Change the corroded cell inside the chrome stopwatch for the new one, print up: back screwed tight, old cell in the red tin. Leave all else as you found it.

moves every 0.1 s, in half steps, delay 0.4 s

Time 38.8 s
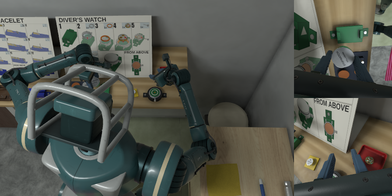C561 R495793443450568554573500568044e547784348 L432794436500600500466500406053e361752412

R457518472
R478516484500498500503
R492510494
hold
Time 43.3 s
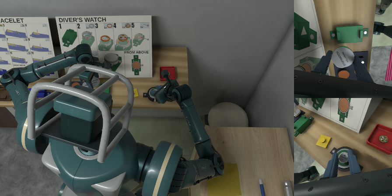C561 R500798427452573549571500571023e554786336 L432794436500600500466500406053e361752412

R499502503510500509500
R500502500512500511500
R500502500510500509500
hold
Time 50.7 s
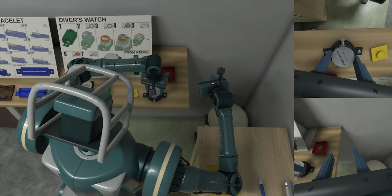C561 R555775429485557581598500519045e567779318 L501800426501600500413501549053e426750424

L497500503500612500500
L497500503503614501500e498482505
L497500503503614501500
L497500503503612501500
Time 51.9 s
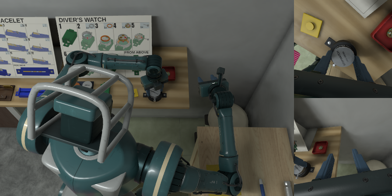C561 R555775429485557581598500519045e567779318 L501801426500600499598500519053e426741426

L501502504502610499500
L501500504502596499500
L501500504502574499510
L503500503502542499509
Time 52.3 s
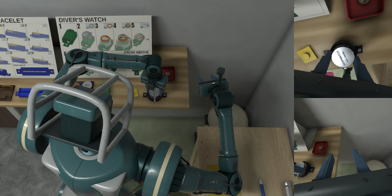C561 R555775429485557581598500519045e567779318 L501801426500600499581500442053e426739427

L503500501500516500500
hold
hold
hold
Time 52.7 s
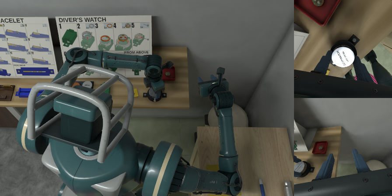C561 R555775429485557581598500519045e567779318 L501801426500600500532500405061e426738427

L500502500500474500500e498496501
L500502500500446500500
L500500500500420500500
L499498498500402500500
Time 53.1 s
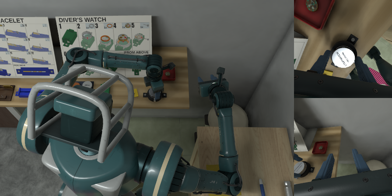C561 R555775429485557581598500519045e567779318 L502801426500600500529500404062e426738427

L497500499500394500500
L498500501500392500500e500504500
L500500500500392500500
L502500499500392500500
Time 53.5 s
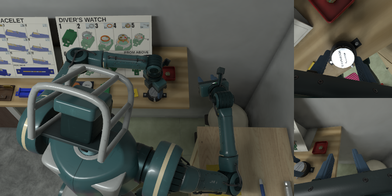C561 R555775429485557581598500519045e567779318 L502801426500600500573500432062e426739427

L499500498500392500500
L500500500500392500500
L500500500500392500500e499508498
L499502498500392500500
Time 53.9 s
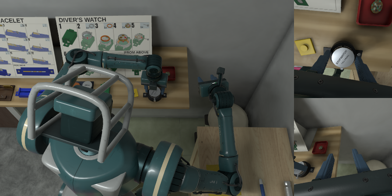C561 R555775429484557581598500519045e567779318 L501801426500600500600500503062e426741426

L500500500500392500500
L500500500498392501500
L500500500498392501500e501508497
L500500500500390500500
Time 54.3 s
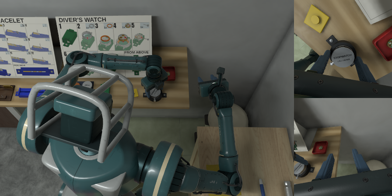C561 R555775429485557581598500519045e567779318 L501801426500600501570499572062e426743426

L500500500500392500500
L497500499500396500500
L499500498500408500500
L500500500500430500500
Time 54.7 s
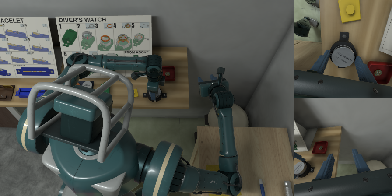C561 R555775429485557581598500519045e567779318 L502801426500600500499500600062e426745425

L500500500500460500500
hold
L500500500500498500500
L500500500500500500480
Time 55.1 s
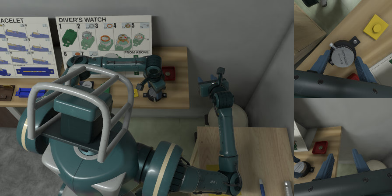C561 R555775429485557581598500519045e567779318 L501801426500600500439500579062e426749424

hold
hold
hold
L500500500500504500500
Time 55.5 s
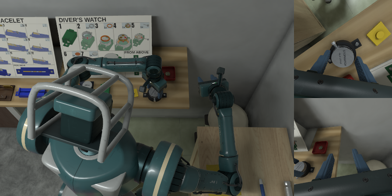C561 R555775429485557581598500519045e567779318 L501801426500600500434500575062e426749424

L500500500500526500500e499488504
L500500500500554500500
L500500500500582500500
L500500500500600500500
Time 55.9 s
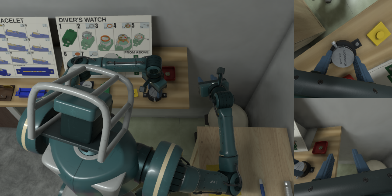C561 R555775429485557581598500519045e567779318 L501801426500600500434500575053e426749424

L500500500500610500500
L500500500500612500500
L500500500500612500500e499482504
L500500500500610500500
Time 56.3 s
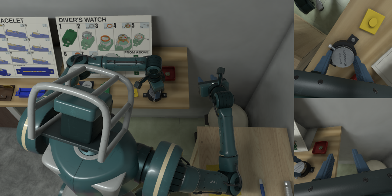C561 R555775429484557581598500519045e567779318 L501801426500600500481500598053e426746425

L500500500500610500500
L500500500500610500500
L500500500500612500500
L500500500502612499500e503486503
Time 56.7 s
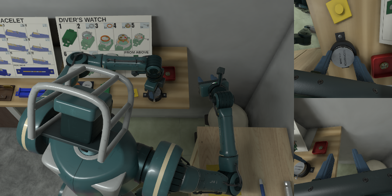C561 R555775429485557581598500519045e567779318 L501801426500600500558500582053e426743426

L499500498502612499500
L497500499500612500500
L498502501500612500500
L500502500500612500500
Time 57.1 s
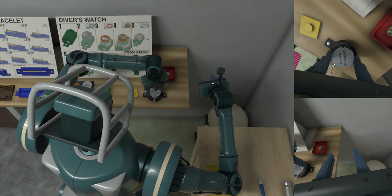C561 R555775429485557581598500519045e567779318 L502801426500600500599500516053e426741426

L500502500500610500500e501486502
L500502500500608500500
L498502501500594500500
L498500501500574500510
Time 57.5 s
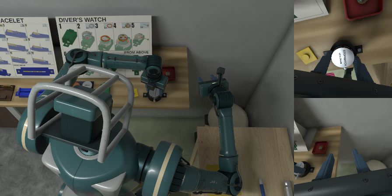C561 R555775429485557581598500519045e567779318 L501801426500600500580500440053e426740427

L498500501500542500509
L500500500
hold
hold
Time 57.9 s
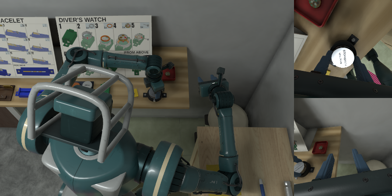C561 R555775429485557581598500519045e567779318 L501801426500600500526500403057e426738427

hold
L500500500500472500500
L500500500500442500500
L500500500500414500500
L500500500500396500500e500502500
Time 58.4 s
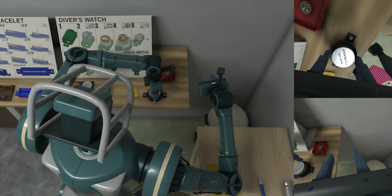C561 R555775429485557581598500519045e567779318 L501801426500600500519500402062e426738427

L500500500500388500500
L500500500500386500500
L500500500500384500500
L500500500500386500500
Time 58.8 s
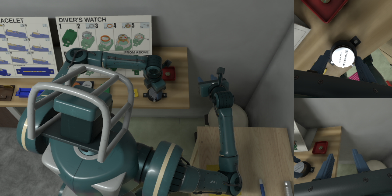C561 R555775429485557581598500519045e567779318 L501801426500600500568500427062e426739427

L500500500500386500500e497506499
L499500498500386500500
L500500500498386501500
L500500500498386501500
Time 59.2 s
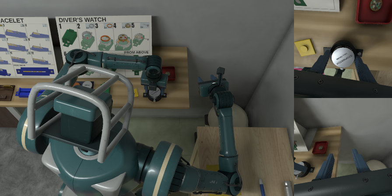C561 R555775429485557581598500519045e567779318 L501801426500600500600500500062e426741426

L500500500500386500500e499508498
L499500498500386500500
L500502500500386500500
L500502500500386500500
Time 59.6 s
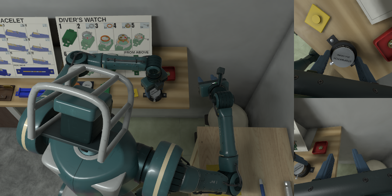C561 R555775429485557581598500519045e567779318 L501801426500600500568500573062e426744426

L500500500500386500500
L499500498498388501500e501510497
L500500500500404500500
L500500500500426500500
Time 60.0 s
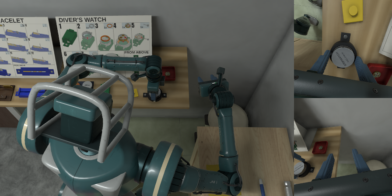C561 R555775429485557581598500519045e567779318 L501801426500600500493500600062e426746425

L500500500500456500500
hold
hold
L500500500500502500486
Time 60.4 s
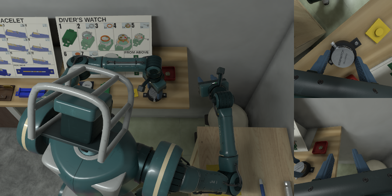C561 R555775429484557581598500519045e567779318 L501801425500600500431500573062e426748425

hold
L500500500500500500500
hold
L500500500500504500500
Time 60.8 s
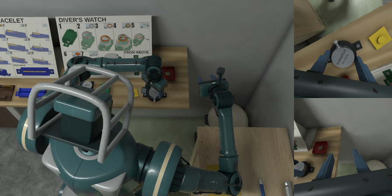C561 R555775429485557581598500519045e567779318 L501801425500600500426500567062e426749424

L500500500500528500494
L500500500500556500500
L498500501500584500500
L498500501500604500500
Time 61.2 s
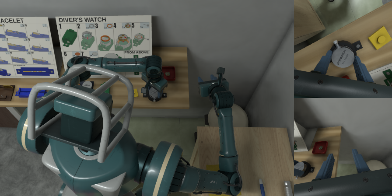C561 R555775429485557581598500519045e567779318 L501801425500600500427500568053e426749424

L500500500500612500500e502478506
L500500500500614500500
L500500500500614500500
L500500500500614500500
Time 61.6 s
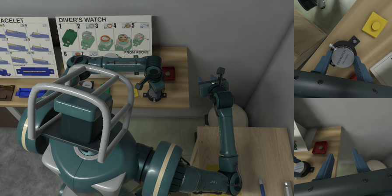C561 R555775429485557581598500519045e567779318 L501801425500600500473500596053e425747425

L500500500500614500500
L500500500500614500500
L500500500500614500500e501482504
L500500500500616500500
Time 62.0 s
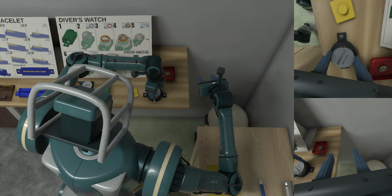C561 R555775429485557581598500519045e567779318 L501801426500600500552500585053e426744426

L500500500502616499500
L499500498500616500500
L500500500500614500500
L499500498500614500500
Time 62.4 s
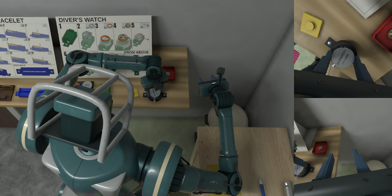C561 R555775429485557581598500519045e567779318 L501801426500600500598500520053e426741426

L499500498500614500500e499486503
L498500501500612500500
L498500501500598500500
L498500501500576500500
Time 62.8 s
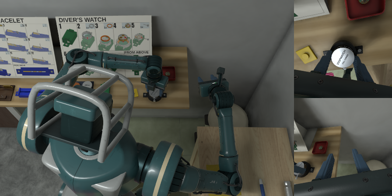C561 R555775429485557581598500519045e567779318 L501801426500600500581500441053e426740427

L498500501500546500500
hold
L500500500
hold
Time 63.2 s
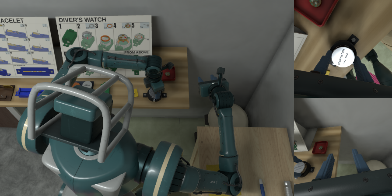C561 R555775429484557581598500519045e567779318 L501801425500600500527500404054e426738427

L500500500500502500510
L500500500500502500509
hold
hold
L500498500
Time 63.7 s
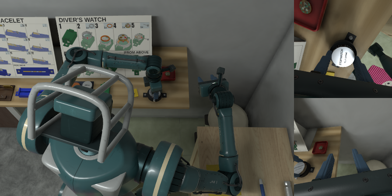C561 R555775429485557581598500519045e567779318 L501801425500600500519500402053e426738427

L500490500
L500480500502498499500
L495466504504496492500
L489454506506492485505
L482454510509486478500
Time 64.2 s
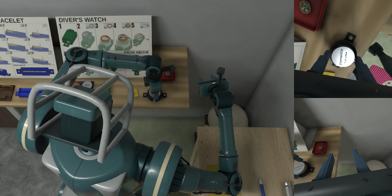C561 R555775429485557581598500519045e567779318 L501801425500600500518500402062e426738427

L478462510512482473503e429484514
L475468513513480470500e425488511
L475468513513480470503
L475468513513480470500
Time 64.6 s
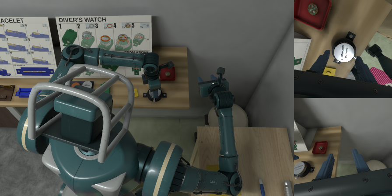C561 R555775429484557581598500519045e567779318 L500793426507600503522502403067e419734429

L475466513513480470503
L473466513513480470500
L473466513513480470503
L475468513513480470500
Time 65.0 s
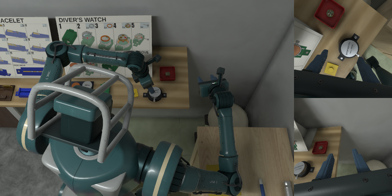C561 R555775429484557581598500519045e567779318 L495786429527595515537505407073e403733431

L477468512512482473500
L482476508510488480500
L487484506506492487500
hold
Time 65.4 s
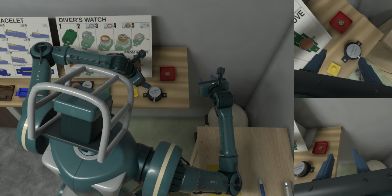C561 R555775429484557581598500519045e567779318 L489779432543585529551504414079e389734429

hold
hold
hold
hold
